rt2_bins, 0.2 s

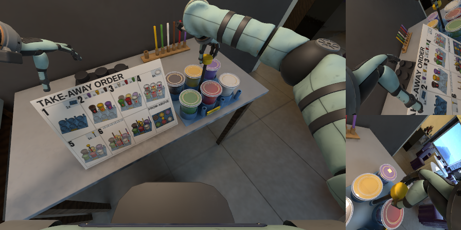R 621 -136 234, 0 0 -100, 60 -80 1, 47, tips 12 10 105, 20 69 105, 5 70 105. L 417 296 325, 0 -1 -100, -97 24 0, 81, tips 13 24 95, 18 -102 96, 3 -103 97. Base. Head 0 52. Camera 110 3 583, 55 0 -83, 0 -100 0

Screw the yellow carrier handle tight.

0 128 127 128 128 128 128 103 128 128 128 128 128 128 128 128 128 128 128 128 128 128 128 0 128 128 128 128 128 128 128 128 128 128 128 128 128 128
